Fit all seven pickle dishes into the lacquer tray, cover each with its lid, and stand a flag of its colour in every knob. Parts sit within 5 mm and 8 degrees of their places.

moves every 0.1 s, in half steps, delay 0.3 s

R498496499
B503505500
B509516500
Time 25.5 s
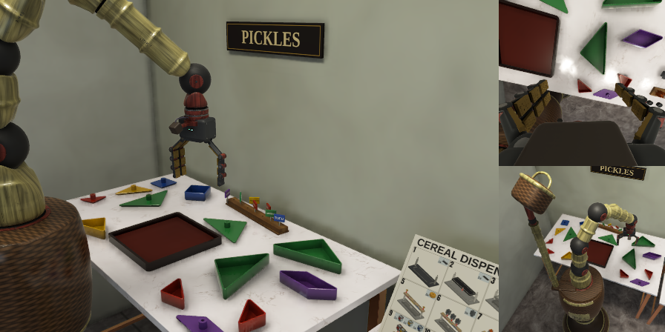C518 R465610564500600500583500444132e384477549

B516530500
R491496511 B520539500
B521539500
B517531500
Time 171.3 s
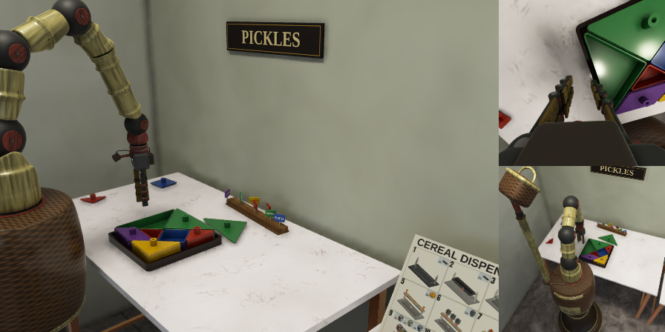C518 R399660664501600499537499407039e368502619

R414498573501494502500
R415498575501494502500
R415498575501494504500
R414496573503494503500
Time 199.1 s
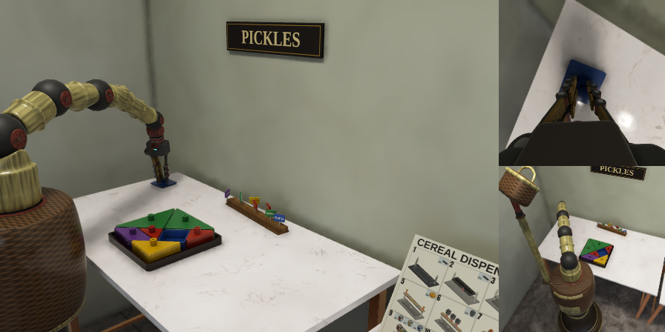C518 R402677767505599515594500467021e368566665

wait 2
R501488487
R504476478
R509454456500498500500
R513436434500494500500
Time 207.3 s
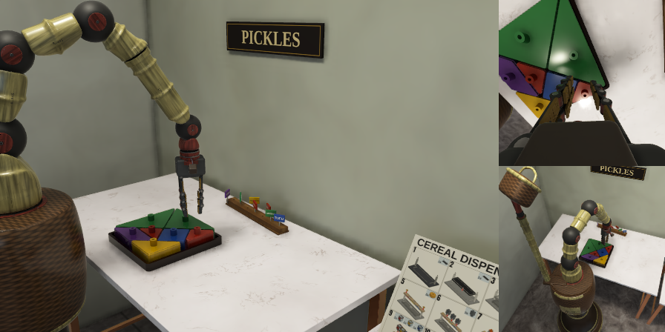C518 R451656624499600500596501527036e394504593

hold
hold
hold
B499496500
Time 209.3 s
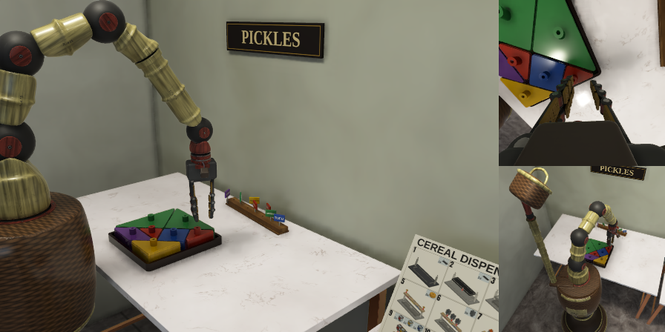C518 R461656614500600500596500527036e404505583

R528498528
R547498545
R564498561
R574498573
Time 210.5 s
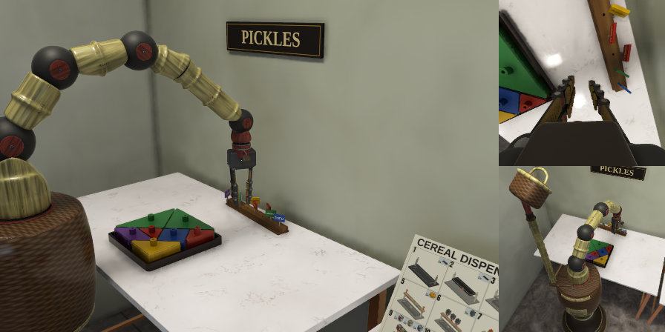C518 R495656646499600499596501527027e421524599

R554502554
R542508540
R526516526
R514522515
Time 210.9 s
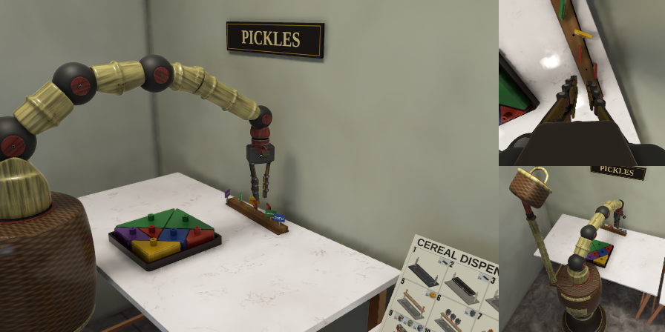C518 R510656660499600499596501527019e429541607

R503520505
R498510501
R498500499
hold
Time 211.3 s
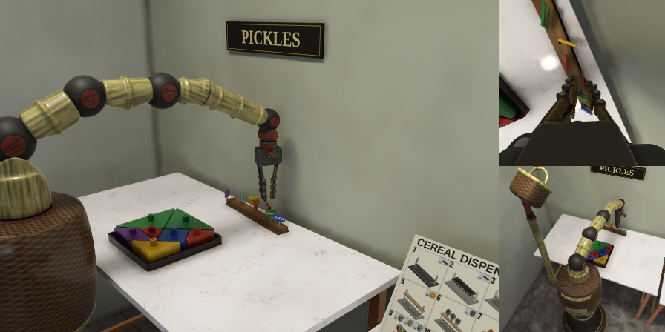C518 R516660666500600500596500527019e433554611

hold
hold
R496506499500498500500
R498516499
R498526499
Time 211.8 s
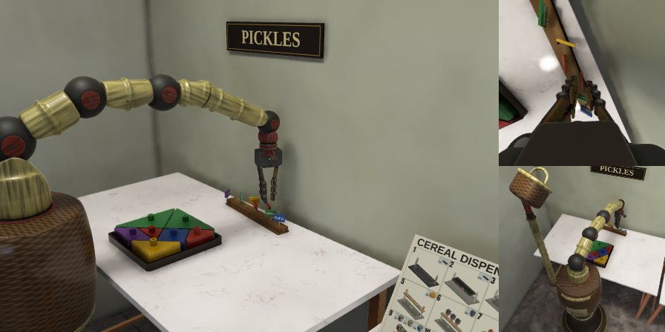C518 R517661666500600500596500527019e434556611

R498526499500500500493
R495520497
R495514497
R496508499
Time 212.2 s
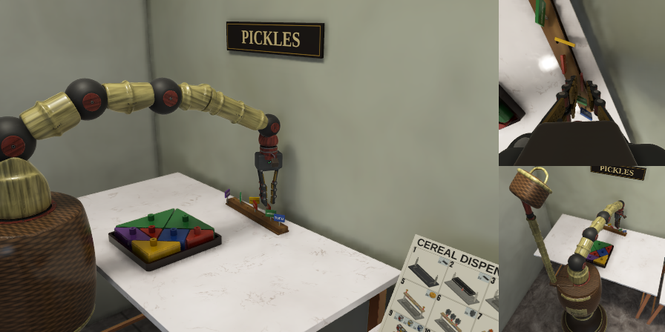C518 R517665666500600500596500528019e434559611

R495508497
hold
hold
R496494499499500498488
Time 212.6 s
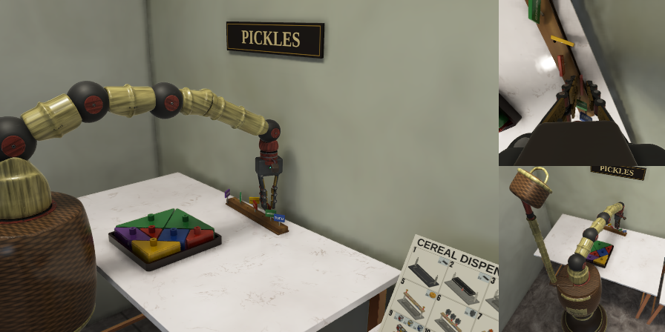C518 R517670666500600500596501528019e435562611

hold
hold
hold
hold
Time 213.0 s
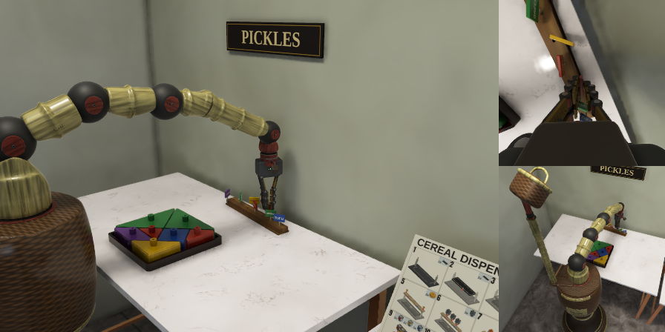C518 R517671666500600500596500528006e434562612

hold
hold
hold
hold
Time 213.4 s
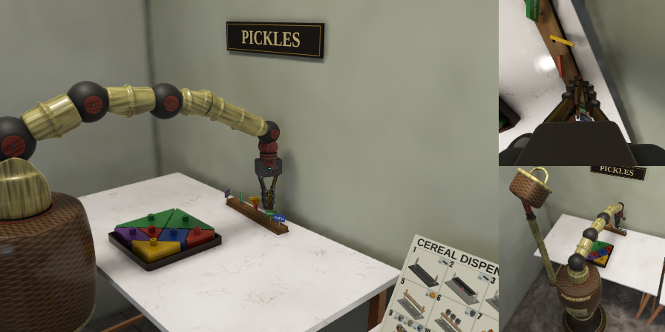C518 R517671666500600500596500528005e434562612

hold
R495496497
hold
R495494497
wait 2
R496490499
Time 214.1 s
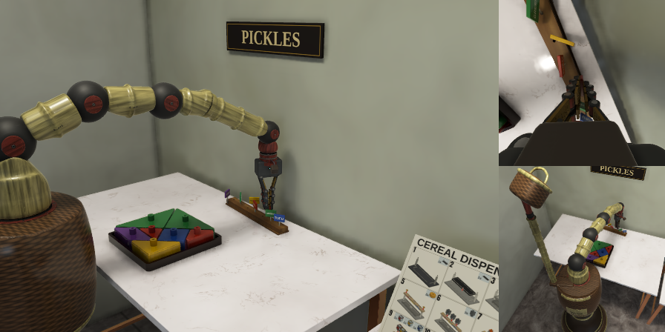C518 R517671666500600500596500528005e434562612

R496478499
R495454497
R493432496
R484416488500498500500
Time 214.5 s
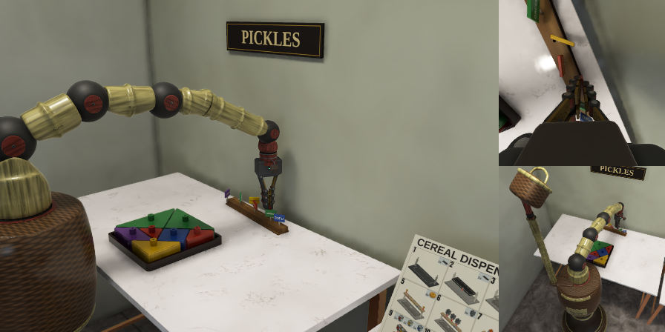C518 R517669666500600500596500528005e434561611

R469414477501496502500
R449426458501492502500
R430444442500488500500
R417466431498486501500
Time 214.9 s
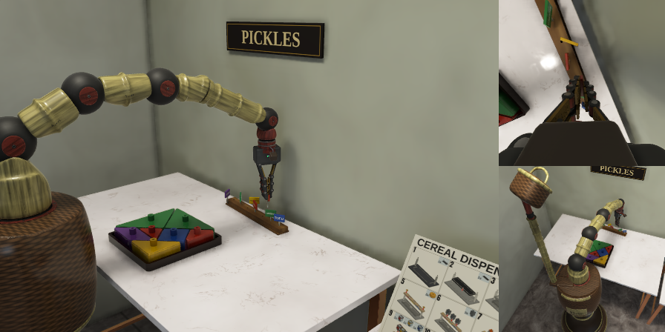C518 R515656664501600500596499528005e432551610

R412480428499484502500
R412494426499482502500
R412496426499482502500
R410496427499482502500
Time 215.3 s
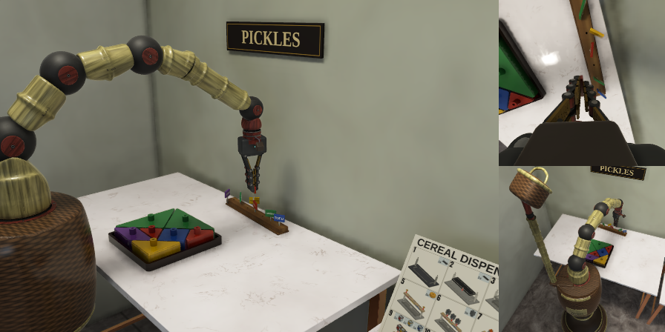C518 R498646650501600501592499538005e421523601

R410496427498482501500
R412496426498482501500
R412496426499482502500
R417496431499484502500
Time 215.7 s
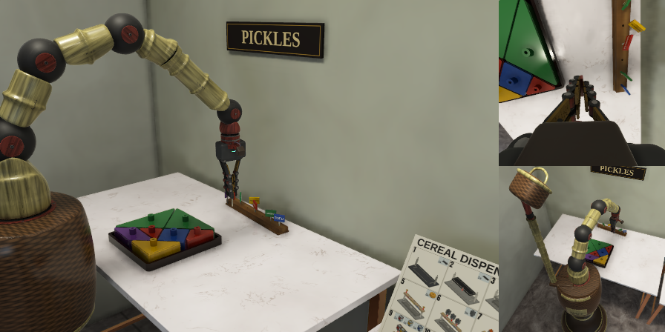C518 R479646635501600501587499550005e410510592

R423496436498486501500
R436496449498488501500
R450500460499490502500
R466508472499494502500
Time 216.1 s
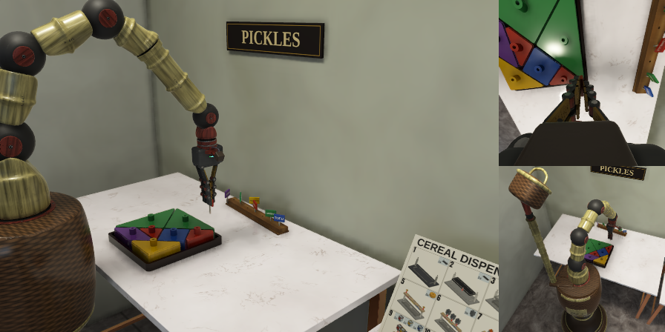C518 R464646622500600501581499559005e403502586

R479516483500496500500
R490514492
R495510497
hold
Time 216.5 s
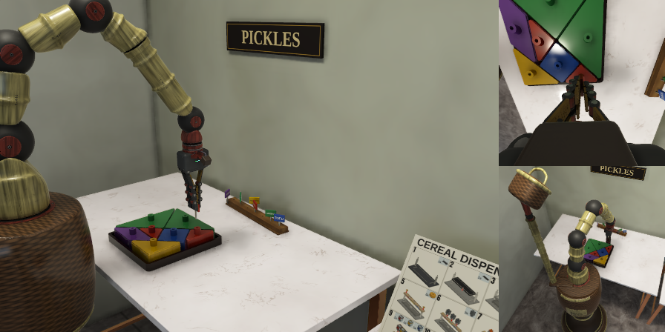C518 R454648614500600500577500564005e397498581

hold
R498496499
hold
hold
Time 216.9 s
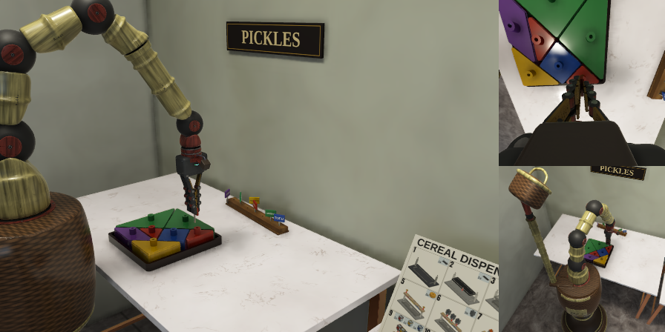C518 R454650614500600500576500564005e397499582

hold
R498498501
R500498500
hold
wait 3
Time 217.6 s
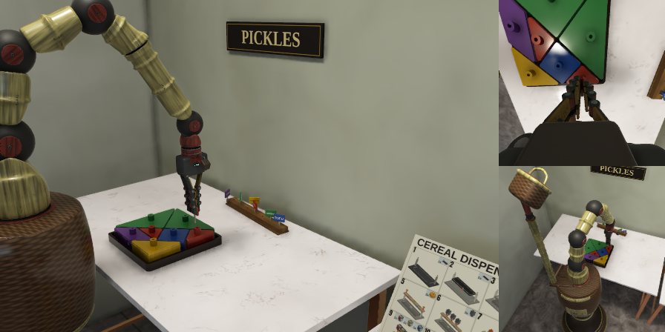C518 R454650614500600500577500564005e398499582

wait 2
R498498499
R501502496
R502504493
R504504493
R505504495
